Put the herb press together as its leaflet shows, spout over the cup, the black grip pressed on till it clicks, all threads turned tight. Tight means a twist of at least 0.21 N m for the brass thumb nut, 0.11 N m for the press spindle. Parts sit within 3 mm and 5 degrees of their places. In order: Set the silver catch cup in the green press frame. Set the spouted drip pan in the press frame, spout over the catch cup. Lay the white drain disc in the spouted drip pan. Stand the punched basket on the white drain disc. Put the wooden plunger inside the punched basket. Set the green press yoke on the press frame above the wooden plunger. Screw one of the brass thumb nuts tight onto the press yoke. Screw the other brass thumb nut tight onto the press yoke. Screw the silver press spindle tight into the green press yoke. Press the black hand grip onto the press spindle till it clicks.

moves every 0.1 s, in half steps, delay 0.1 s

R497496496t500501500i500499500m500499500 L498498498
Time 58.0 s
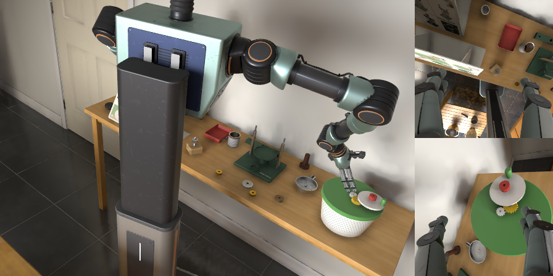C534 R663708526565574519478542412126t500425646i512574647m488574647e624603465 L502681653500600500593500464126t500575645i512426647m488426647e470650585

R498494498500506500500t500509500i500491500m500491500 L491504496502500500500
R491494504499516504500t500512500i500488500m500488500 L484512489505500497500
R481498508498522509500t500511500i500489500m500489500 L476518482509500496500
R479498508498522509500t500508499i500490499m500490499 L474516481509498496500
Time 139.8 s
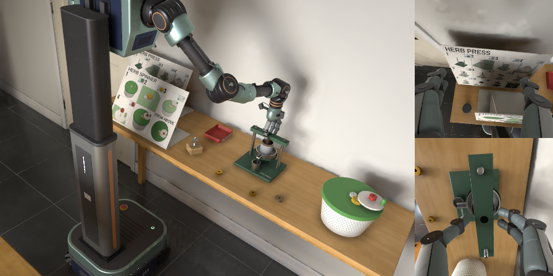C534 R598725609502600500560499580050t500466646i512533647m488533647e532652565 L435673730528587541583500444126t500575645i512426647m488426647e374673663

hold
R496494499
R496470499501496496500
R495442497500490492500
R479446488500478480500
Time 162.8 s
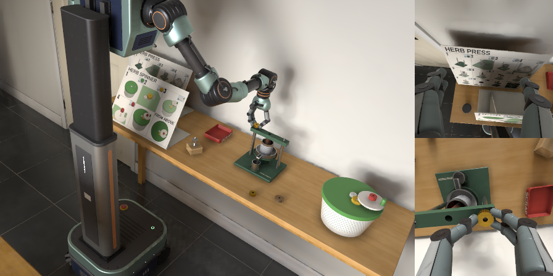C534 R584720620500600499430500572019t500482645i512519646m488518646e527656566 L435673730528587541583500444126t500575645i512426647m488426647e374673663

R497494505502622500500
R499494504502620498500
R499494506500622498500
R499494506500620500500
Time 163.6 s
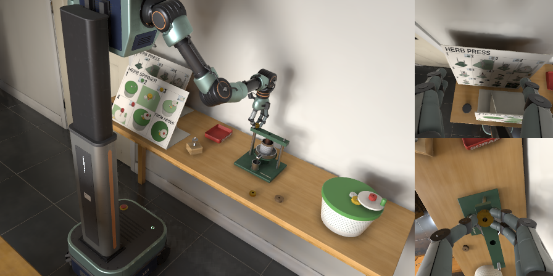C534 R583721620499600500574501567019t500482645i512518646m488518646e527656565 L434673730528587541583500444126t500575645i512426647m488426647e374673663

R505494505502614500500
R505494503502614498500
R505494503500614498500
R505494503500614498500
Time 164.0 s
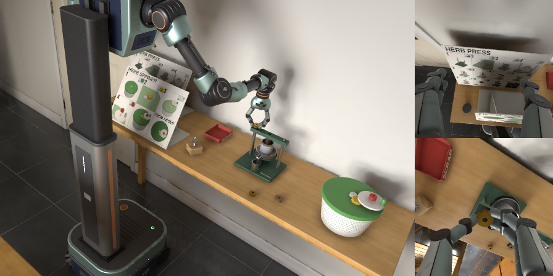C534 R583721620499600500598501479019t500482645i512518646m488518646e527656565 L434673730528587541583500444126t500575645i512426647m488426647e374673663

R505494503500616498500
R504494501500616498500
R504494501500614500500
R504494499500614500500
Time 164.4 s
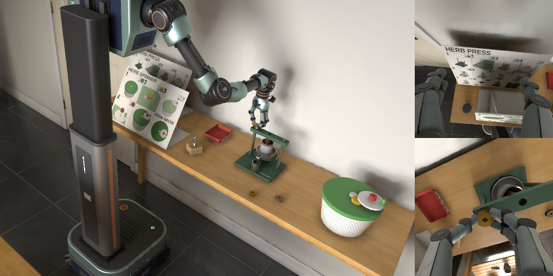C534 R583721621499600500550500413019t500482645i512518646m488518646e526657566 L434673730528587541583500444126t500575645i512426647m488426647e374673663

R504494499500614498500
R504494499500614498500
R502494498500608498500
R502494498500568498500
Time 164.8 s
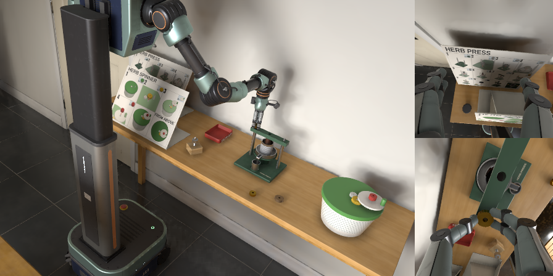C534 R583721621500600500469500405019t500482645i512518646m488518646e526657566 L434673730528587541583500444126t500575645i512426647m488426647e374673663

hold
hold
hold
R500494498502496500500t500518492i500486495m500486495
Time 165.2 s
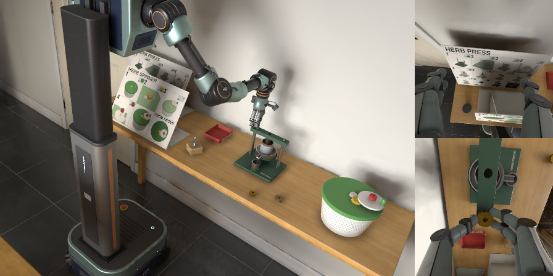C534 R583721621500600500450500413019t500482645i512518646m488518646e526657566 L435673730528587541583500444126t500575645i512426647m488426647e374673663

R500494498502492500500t500501500i500499500m500499500
R502494498500490500500t500498500i500501500m500501500
R500496498500482498500t500497500i500502500m500502500
R500496498500446498500t500497499i500503499m500503499
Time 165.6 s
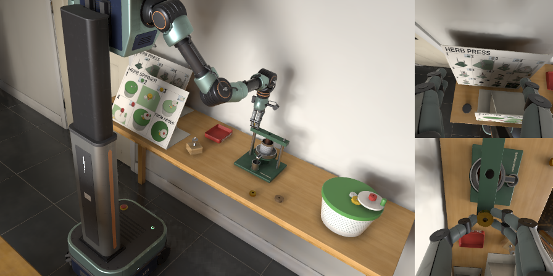C534 R584720621500600500455500411023t500480645i512520647m488520647e527656565 L434673730528587541583500444126t500575645i512426647m488426647e374673663

R500498498500408500500t500497500i500503500m500503500
R498498498500388500500t500498500m500503500
R498498500500384500500m500501500
R498498498500386500500t500498500
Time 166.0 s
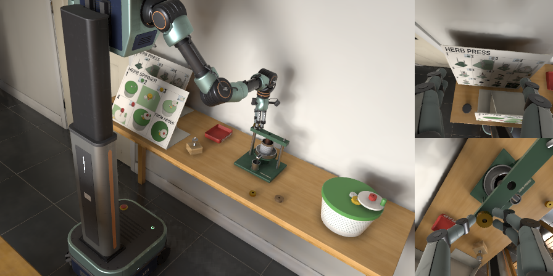C534 R584720621500600501519500402029t500477645i512523646m488523646e527656565 L435674730528587541583500444126t500575645i512426647m488426647e374673663

R496498499500382500500i500501500m500501500
R496498499500384500500
R498498500500384500500i500501500
R498498500500384500500t500499500i500501500
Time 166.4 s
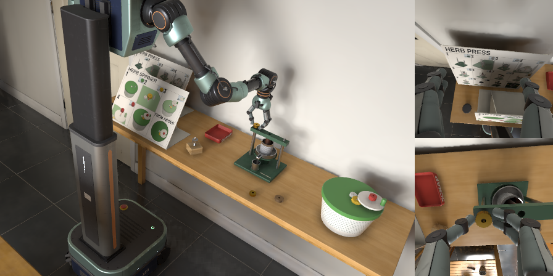C534 R584720621499600500580501440031t500475645i512523646m488524646e527656565 L435673730528587541583500444126t500575645i512426647m488426647e374673663

R498498498500384500500
R498498498500384500500
R498496498502384500500
R498496498502384500500
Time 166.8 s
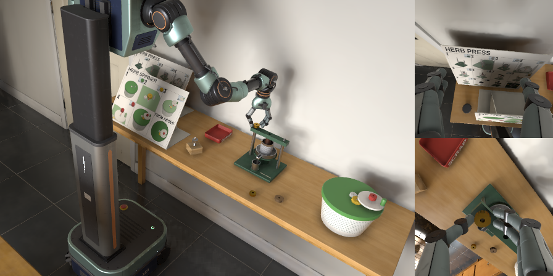C534 R584720621499600500598501520033t500474645i512524646m488524646e527656566 L435673730528587541583500444126t500575645i512426647m488426647e374673663

R498498498500382498500
R498498498500382498500
R498498500500386500500
R498496500500384500500
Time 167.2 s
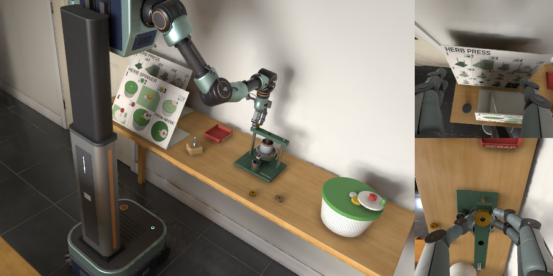C534 R584720621500600500540500591033t500474645i512524646m488524646e527656566 L435673730528587541583500444126t500575645i512426647m488426647e374673663

R498498500500382500500
R498498498500384500500
R498498498500384500500
R498496498500384500500
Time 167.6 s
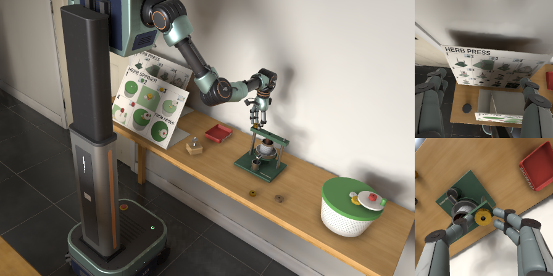C534 R584720621500600500458500591033t500474645i512524646m488524646e527656566 L435673730528587541583500444126t500575645i512426647m488426647e374673663

R498498498500384500500
R498498498500382498500
R498498498500384498500
R498496500500386500500
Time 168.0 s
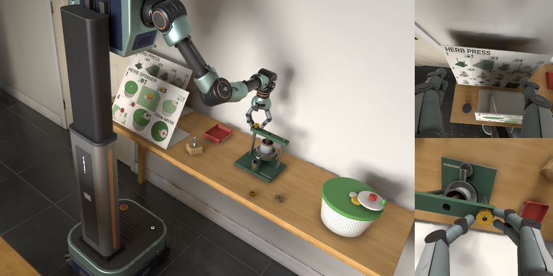C534 R584720621500600500408500538033t500474645i512524646m488524646e527656566 L435673730528587541583500444126t500575645i512426647m488426647e374673663

R498496500500382500500
R498498500500384500500
R498498498500416500500
R498498498500464500500
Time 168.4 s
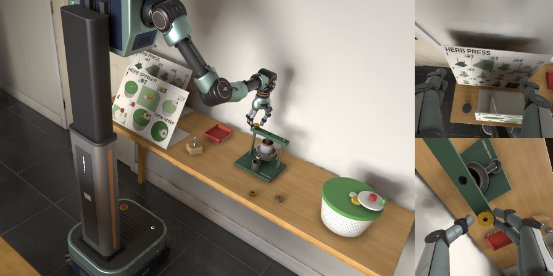C534 R584720621500600500410500457033t500474645i512524646m488524646e527656566 L435673730528587541583500444126t500575645i512426647m488426647e374673663

hold
hold
R496498499502504500500t500504500i500495500m500496500
R496498499502508500500
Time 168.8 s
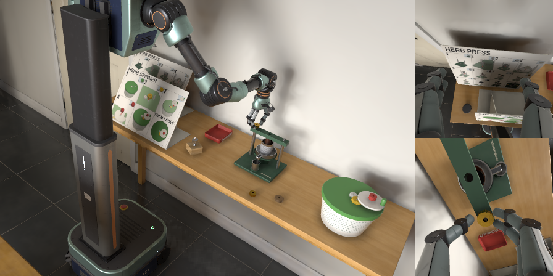C534 R584720621500600500418500443033t500474645i512524646m488524646e527656566 L435673730528587541583500444126t500575645i512426647m488426647e374673663

R498496498500510500500t500504500m500496500
R498496500500510500500t500504500i500495500m500496500
R498498500500510500500t500504500i500495500m500496500
R498498500500516500500t500504500i500500499m500499500
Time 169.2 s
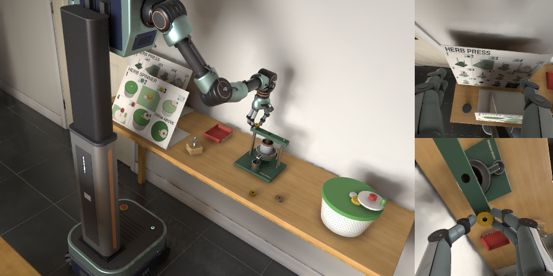C534 R584720621500600500414500448025t500479645i512520647m488521646e527656565 L435673730528587541583500444126t500575645i512426647m488426647e374673663

R498498500500552500500t500506498i500495498m500495499
R498498500500590500500t500520491i500484493m500485494
R498498500500610500500t500531483i500473489m500474489
R496498501500614500500t500532482i500472488m500474488
